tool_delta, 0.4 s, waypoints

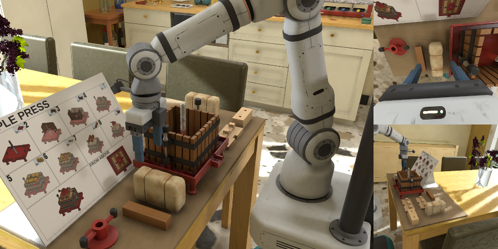R -95 450 733, 0 100 0, 45 0 89, 74. Camera 625, 0 46 89, 100 0 0

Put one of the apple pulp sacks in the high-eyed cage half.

R500501575500500501500
